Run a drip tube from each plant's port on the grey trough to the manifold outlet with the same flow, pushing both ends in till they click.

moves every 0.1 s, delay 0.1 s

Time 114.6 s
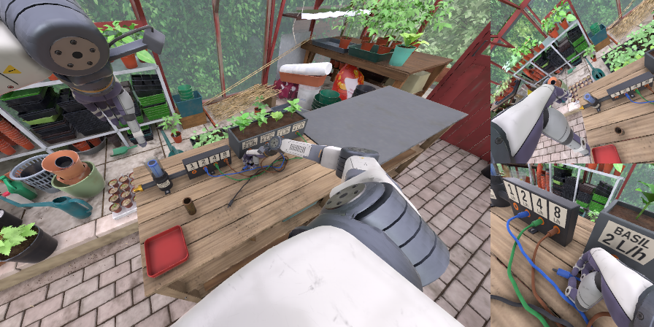C547 R504663394470591471431500572000t518540605i519556606m506545563r490542556l478542551e584590333 L437555329501600500564499423096t515512623i521394624m504394625r487393622l472396602e395520251

R503483496500503500500t500508496
R505481496500509500500t500505498i500495498
R505484495500515500500t500503499i499496499r500501500
R505486496500518500500
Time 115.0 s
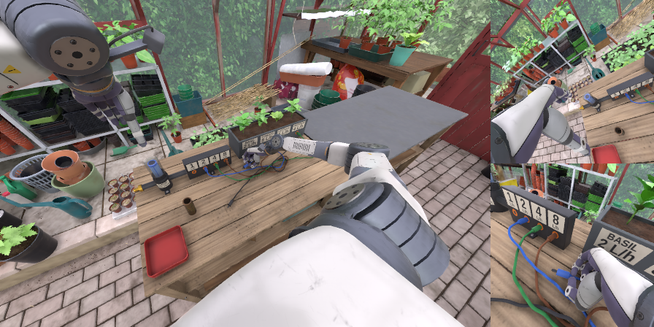C547 R506658393468591473436500577000t518540606i520556607m506545563r490543556l478542551e588585333 L437555329501600500564499423096t515512623i521394624m504394625r487393622l472396602e395520251

R505487496500520500500
R505488496499520501500t500504498
R505489495499521501500e513489493
R505490496499520500500
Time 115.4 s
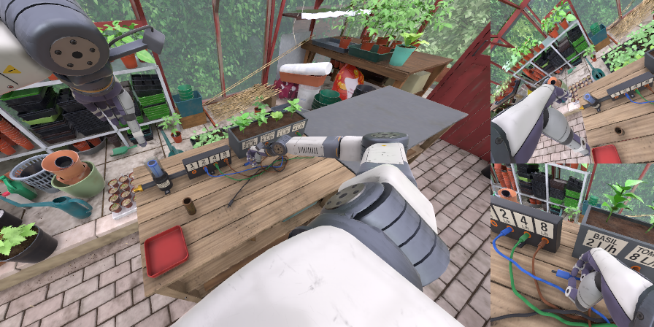C547 R507653391462591482459500591000t518539606i519556608m506545563r490543556l478542551e595576332 L437555329501600500564499423096t515512623i521394624m504394625r487393622l472396602e395520251

R506491498500520500500
R508491499500521500500
R509494499500521500500
R510495499500521500500
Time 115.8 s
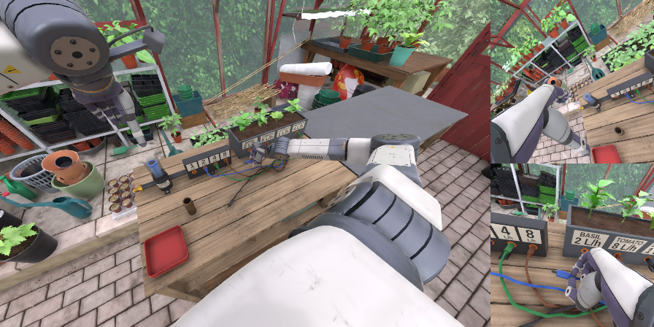C547 R510649390458591493484501599000t518539606i519556608m506545563r490543556l478542551e599574329 L437555329501600500564499423096t515512623i521394624m504394625r487393622l472396602e394520251

R510496499500521500500
R511498499500521500500
R511500500500521500500
R510501502501521500500
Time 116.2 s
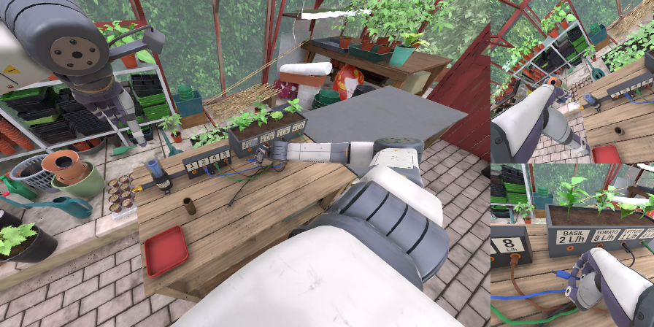C547 R514648391458591505513501599000t518539606i519556608m506545563r490543556l478542551e600576327 L437555329501600500564499423096t515512623i521394624m504394625r487393622l472396602e394520251

R508502504501520500500
R505503504500520500500
R502504505500520500500
R500504506500520500500
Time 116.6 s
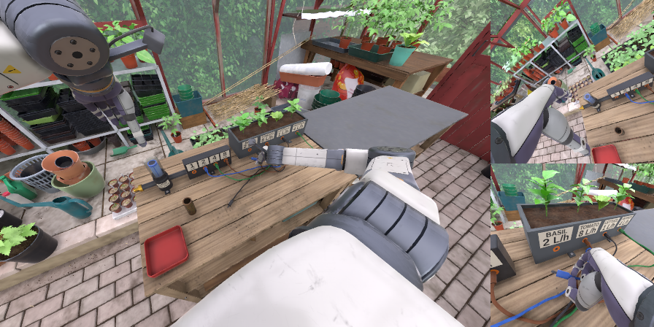C547 R517649392461590517539500592000t518539606i519556608m506545563r490543556l478542551e599582325 L437555329501600500564499423096t515512623i521394624m504394625r487393622l472396602e394520251

R499505507500520500500
R498505508500521500500
R496505509500521500500e473527503
R495505510500521500500
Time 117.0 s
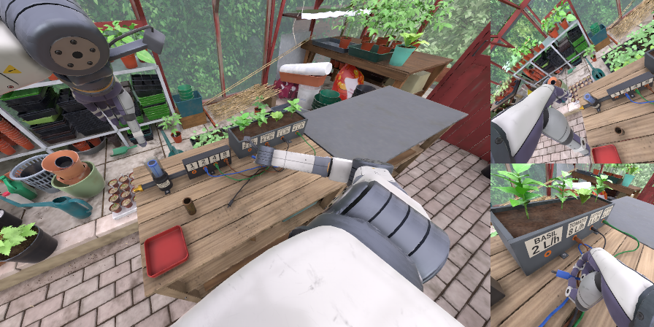C547 R517651396466590527563500578000t518539606i519556608m506545563r490543556l478542551e591594325 L437555329501600500564499423096t515512623i521394624m504394625r487393622l472396602e394520251

R495506510500520500500
R494507510500520499500
R494506510500520499500
R494505510500520500500
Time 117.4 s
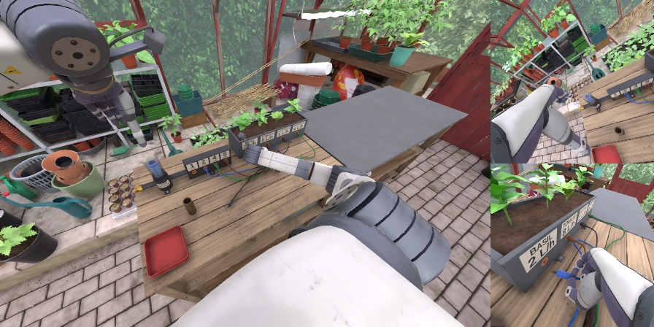C547 R515653400475590535582500558000t518539606i519556608m506545563r490543556l478542551e579603326 L437555329500600500564499423096t515512623i521394624m504394625r487393622l472396602e394520251

R496505509500517500500
R498503506500510500500
R499501502500504500500
hold
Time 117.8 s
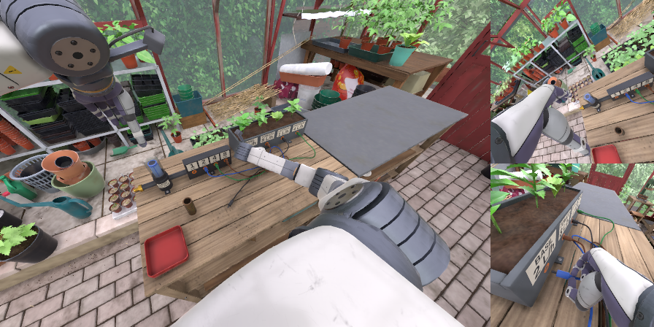C547 R514655403482591539591500541000t518539606i519556608m506545563r490543556l478542551e568609327 L437555329501600500564499423096t515512623i521394624m504394625r487393622l472396602e395520251

hold
R498499504500501500500
R496498508501503499500
R495498510
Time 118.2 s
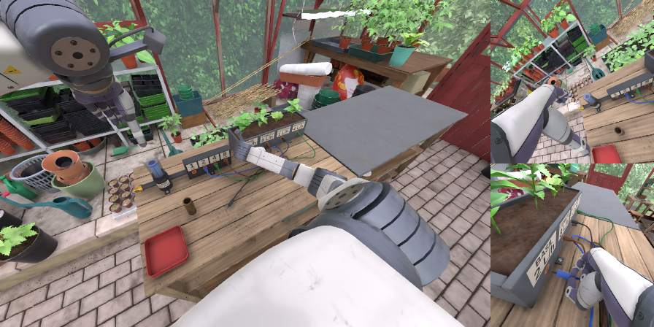C547 R513654404483590539592500540000t518539606i519556608m506545563r490543556l478542551e567609328 L437555329501600500564500423096t515512623i521394624m504394625r487393622l472396602e394520251

R495499508500501500500
R496499507
R496499507
R495500508t501505497i501494497
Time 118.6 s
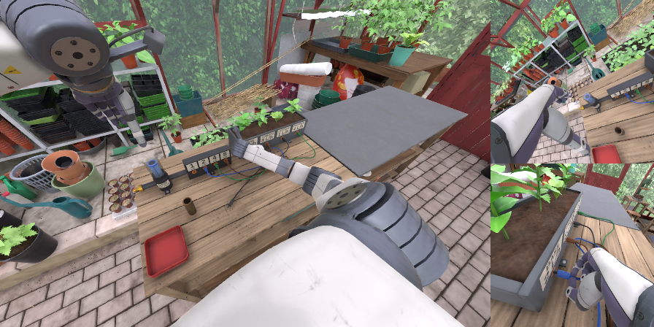C547 R512654407484590539592500538000t517539606i519556608m506545563r490543556l478542551e563609329 L437555329501600500564500423096t515512623i521394624m504394625r487393622l472396602e394520251

R493500509t502507497i501493497
R492500510t502508496i501492496e492497506
R492499511t503509495i502491495
R490498512t503509495i502490495
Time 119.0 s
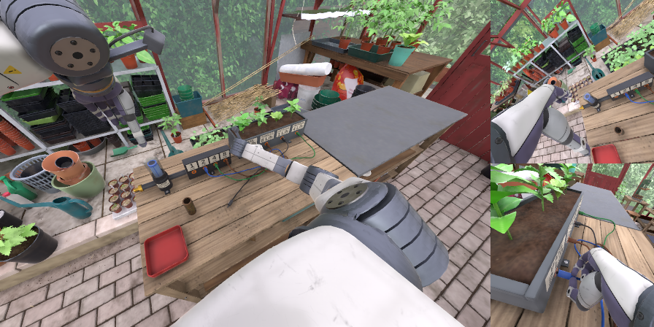C547 R511654409485591539593499538000t516540606i519557607m506545563r490543556l478542551e560608332 L436555330500600500564500423096t515512623i521394624m504394625r487393622l472396602e394521252

R488498512t503509495
R488498512i502489495
R490500510t503509495
hold
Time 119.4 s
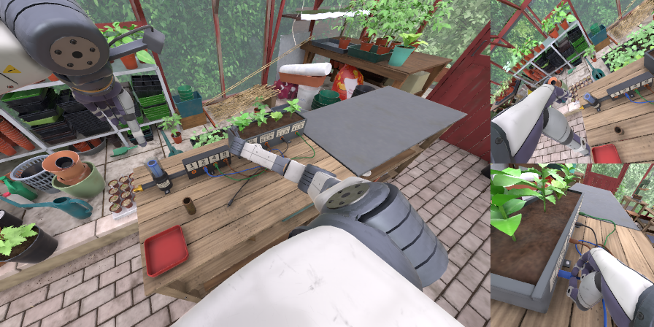C547 R510654410485591539593499537000t516541605i519557607m506545563r490543556l478542551e559608332 L437555330500600500564500423096t515512623i521394624m504394625r487393622l472396602e394520252

hold
hold
R493500506
R496500503
R499500500
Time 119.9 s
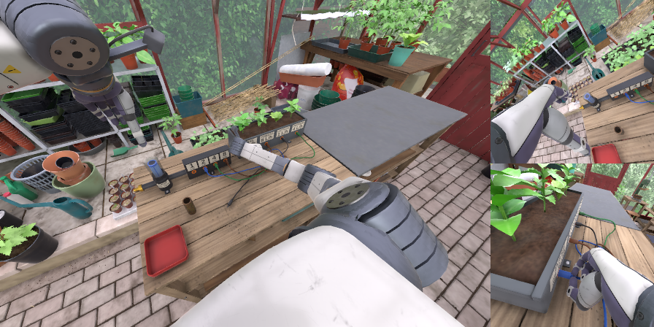C547 R510654410485590540593499537000t516541605i519557607m506545563r490543556l478542551e559609332 L436555330500600500564500423096t515512623i521394624m504394625r487393622l472396602e394521252

R501500497
R501500496
R501500497
hold
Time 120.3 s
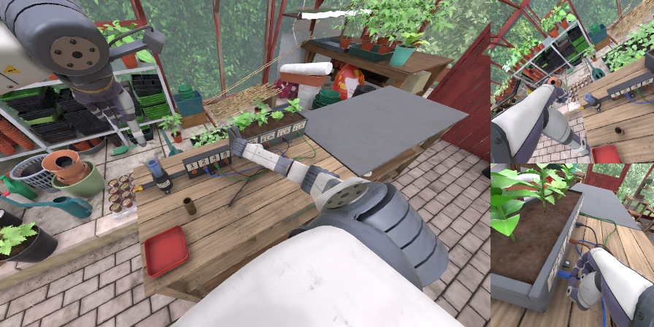C547 R511653408484590540592500538000t516540606i519556608m506545563r490543556l478542551e562608330 L437555329501600500564499423096t515512623i521394624m504394625r487393622l472396602e395520251

hold
R500499499500500500500
hold
hold
hold
R500500500
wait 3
Rt503510494
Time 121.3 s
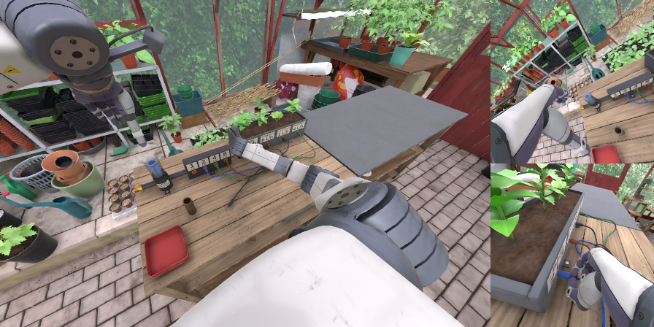C547 R511653408484590540592500538000t516540606i519555608m506545563r490543556l478542551e562608330 L437555329501600500564499423096t515512623i521394624m504394625r487393622l472396602e395520251

Rt502505496i501495496m500500503r500499502l501499502
Rt502496499i500503499m500498507r500498506l501499503
Rt501490500i499509500m500499507l501498507
R500499499t501490502i499509501
Rt500493501m500500502r500500502
